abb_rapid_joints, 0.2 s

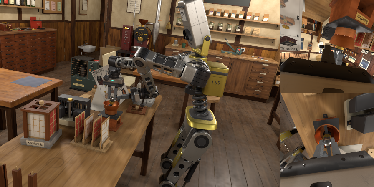R joints 80 -11 -74 52 -109 97 154, 492 96 184, 0 1 -100, 100 -6 0, 24. L joints 101 -10 -139 111 -146 101 152, 461 36 163, 95 19 -26, -20 98 0, 0. Torso joints 450. Base. Camera 234 1341 663, 7 -94 -33, -99 -12 11
T_ROB_R: MoveAbsJ [80.2,-11.3,-74.2,51.9,-108.6,97.3,153.8], vmax, fine, tool0;
T_ROB_R: g_MoveTo 23.8;
T_ROB_L: MoveAbsJ [101.4,-10.2,-139.4,111.4,-145.9,101.5,152.4], vmax, fine, tool0;
T_ROB_L: g_MoveTo 0.0;
Set_torso [450.0];
Set_base [0.0,0.0,0.0];

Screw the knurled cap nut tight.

T_ROB_R: MoveAbsJ [79.9,-11.4,-73.5,51.9,-109.4,97.7,167.2], vmax, fine, tool0;
T_ROB_R: g_MoveTo 0.0;
T_ROB_L: g_MoveTo 0.2;
Set_base [0.1,0.0,0.0];
